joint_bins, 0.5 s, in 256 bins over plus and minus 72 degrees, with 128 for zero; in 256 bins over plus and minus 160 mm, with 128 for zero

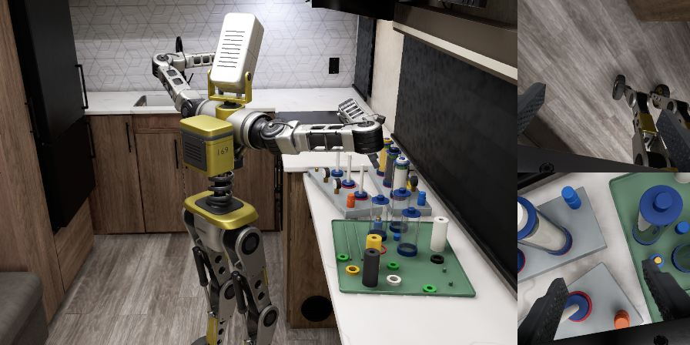R joints 121 74 -113 129 -108 97 103, 392 -365 224, 31 -37 -87, -78 -62 -1, 74. L joints -7 116 17 106 117 -91 22, 359 395 296, 0 0 -100, 0 -100 0, 110. Torso joints 478. Base. Camera -1020 -1314 862, 62 69 -38, 74 -67 -1

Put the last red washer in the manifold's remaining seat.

136 188 136 140 120 126 56 171 128 128 128 128 128 128 128 255 128 128 128 128
